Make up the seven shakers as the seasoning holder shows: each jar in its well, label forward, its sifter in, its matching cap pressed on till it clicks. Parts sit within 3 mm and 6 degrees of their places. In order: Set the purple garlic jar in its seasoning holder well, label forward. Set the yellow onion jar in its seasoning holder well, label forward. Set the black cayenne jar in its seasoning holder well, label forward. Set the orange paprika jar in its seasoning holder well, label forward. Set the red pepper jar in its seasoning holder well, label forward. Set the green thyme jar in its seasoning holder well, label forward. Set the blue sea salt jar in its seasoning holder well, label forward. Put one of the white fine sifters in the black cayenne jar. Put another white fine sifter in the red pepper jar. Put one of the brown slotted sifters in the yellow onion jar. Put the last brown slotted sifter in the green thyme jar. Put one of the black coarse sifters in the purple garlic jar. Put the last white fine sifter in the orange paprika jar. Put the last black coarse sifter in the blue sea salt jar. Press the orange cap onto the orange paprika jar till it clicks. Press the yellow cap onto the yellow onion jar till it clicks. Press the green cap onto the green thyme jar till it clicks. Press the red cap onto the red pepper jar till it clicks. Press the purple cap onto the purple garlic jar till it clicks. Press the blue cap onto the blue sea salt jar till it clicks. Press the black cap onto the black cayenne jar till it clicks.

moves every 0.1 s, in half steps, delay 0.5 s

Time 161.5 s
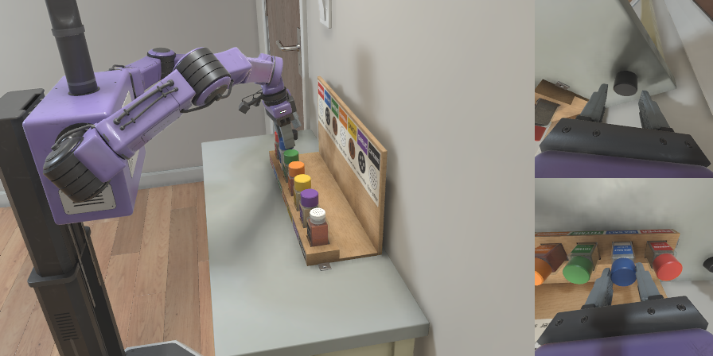C528 R507637557518598506470500595040e465562479 L513655624538586465567500574054e409594642

R500502500500498500514 L500500500500500500460
L500500498500500500460
L500500498500500500460
L500500498500500500490
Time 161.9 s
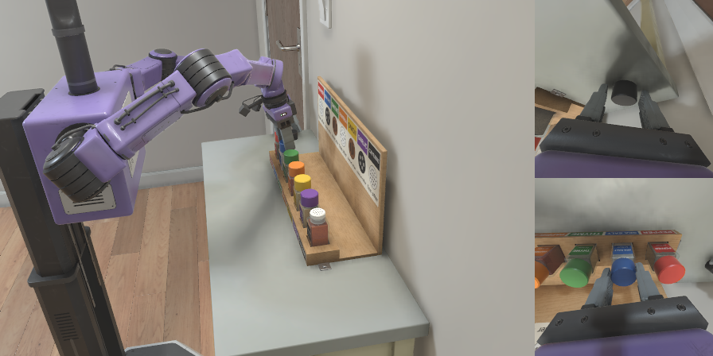C528 R507638557518598506470500595040e465563479 L513659624538586465568500574054e410595642

R500496498 L500496500500500500490
R500478498 L500478496500500500490
R498458498e498488494 L501454490
R498438494e495480488 L502428468
